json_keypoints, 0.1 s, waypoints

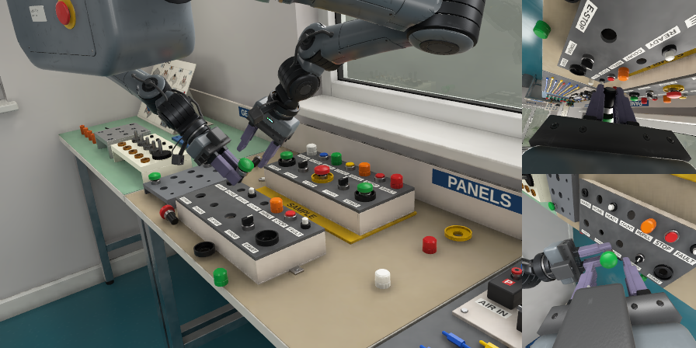R 279 -36 220, -15 57 -81, 21 -78 -59, 50. L 266 12 160, 18 -68 -71, 97 26 0, 20. Base. Camera -474 -803 601, 66 66 -37, 67 -73 -10
{"right": {"points": [297.5, -103.9, 316.7, 271.8, -8.5, 240.3, 286.7, -62.8, 199.2]}, "left": {"points": [244.3, 94.0, 244.9, 285.8, 17.2, 160.1, 246.7, 6.9, 160.0]}, "base": [0.0, 0.0, 0.000]}

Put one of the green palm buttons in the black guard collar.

{"right": {"points": [295.1, -95.9, 308.2, 269.7, -0.9, 231.1, 284.6, -55.5, 190.4]}, "left": {"points": [245.0, 93.6, 245.9, 276.9, 14.8, 160.5, 257.6, 9.7, 160.4]}, "base": [0.7, 0.3, -0.001]}
